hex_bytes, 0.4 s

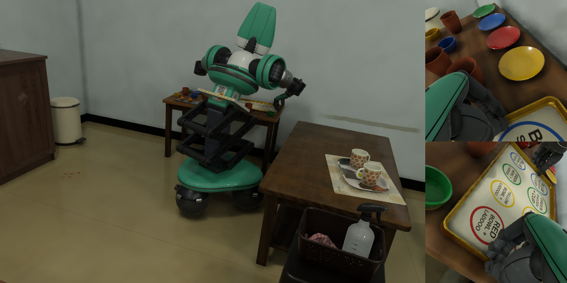R 545 665 2360, 2 100 8, -94 -1 33, 0, tips 16 38 123, 23 49 123, 6 50 125, -13 50 122, -27 49 109. L 178 665 2568, 9 96 27, 94 1 -34, 0, tips 17 -39 124, 21 -50 125, 5 -51 124, -12 -51 121, -28 -50 110. Base. Camera 1183, 3 38 93, 100 -8 0

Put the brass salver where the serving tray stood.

7DE80568D800800800FFF8008008008008008007FD7EF7FD80080080080080080087F80667D800800800FFF800800800800800800800800800800800800800800800800800800
